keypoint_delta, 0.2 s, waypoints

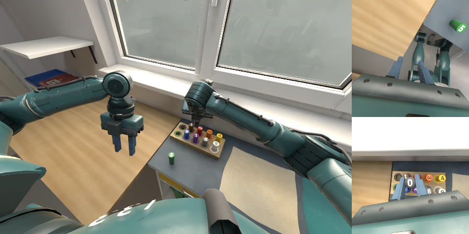R 95 355 406, 16 82 55, 96 -1 -27, 25. L -164 349 232, -9 95 -31, 97 1 -26, 41. Base. Head 15 42. Camera 1302, 0 67 74, 100 0 0

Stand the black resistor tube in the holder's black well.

R468507538504498500494499503 L500500500499500500499500500 B500500500
